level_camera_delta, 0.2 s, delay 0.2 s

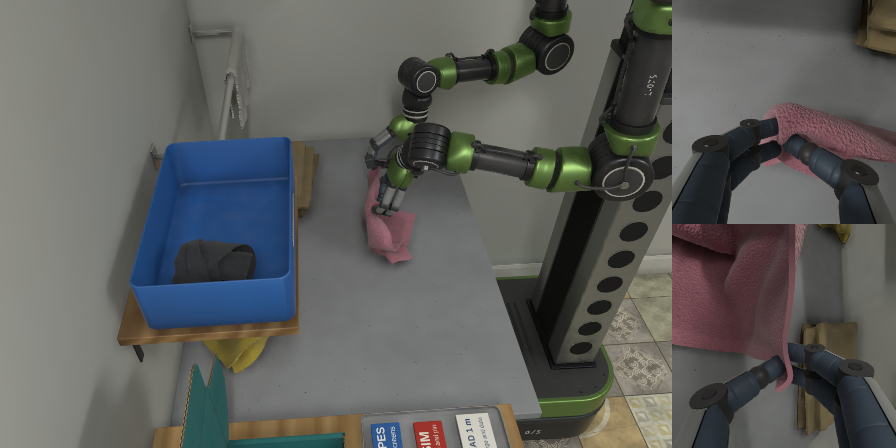R 72 855 1120, -66 72 -24, -73 -68 -3, 0, tips 0 -6 141, 12 7 144, -12 6 144. L 74 849 959, -36 93 -1, -4 0 100, 0, tips 0 7 142, 12 -10 145, -12 -9 145. Base. Camera 1001, -2 68 73, 100 3 0

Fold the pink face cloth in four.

R434557497500500489501t500515492i500490495m500488494 L434557497500500490500t500485492i500514494m500514494 B500500500
